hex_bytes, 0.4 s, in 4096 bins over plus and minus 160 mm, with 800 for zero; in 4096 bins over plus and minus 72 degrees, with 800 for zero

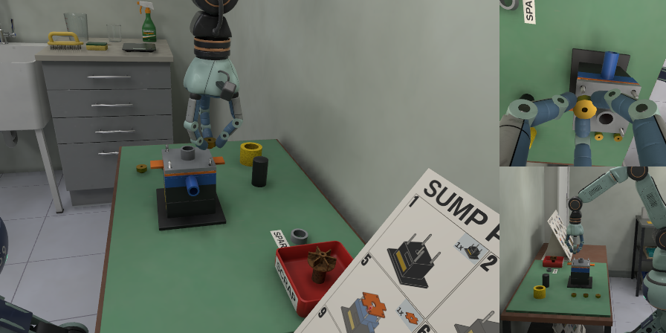R -57 256 618, 0 100 1, -99 -1 15, 19, tips 0 -16 146, 16 9 146, -16 9 146. Base. Camera 435, 3 45 90, 100 -6 0

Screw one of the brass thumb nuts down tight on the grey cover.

8117E58BC800800800F73800800800800800800800800800800800800
